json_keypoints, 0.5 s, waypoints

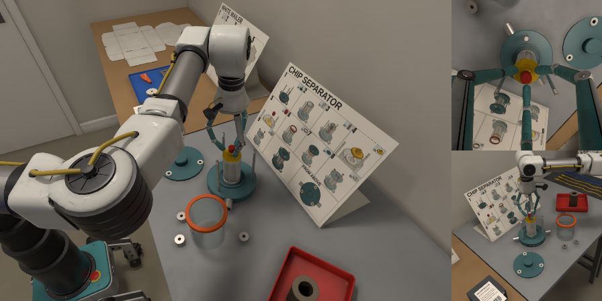R 651 -174 162, 0 0 -100, 4 100 0, 33, tips 0 -23 200, 19 11 199, -19 11 199. Base. Camera 421 -658 705, 28 64 -72, 91 -41 -1
{"arm": {"points": [651.0, -174.5, 282.0, 650.3, -200.8, 162.0, 652.3, -148.2, 162.0], "thumb": [0.0, -23.3, 199.6], "index": [19.5, 11.1, 199.3], "middle": [-19.5, 11.1, 199.4]}, "base": [0.0, 0.0, 0.000]}

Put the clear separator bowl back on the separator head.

{"arm": {"points": [609.0, -216.3, 327.8, 606.5, -271.5, 208.1, 611.7, -162.4, 207.6], "thumb": [0.0, -53.3, 199.7], "index": [46.1, 26.9, 199.5], "middle": [-46.2, 26.9, 199.6]}, "base": [0.9, -0.1, 0.001]}
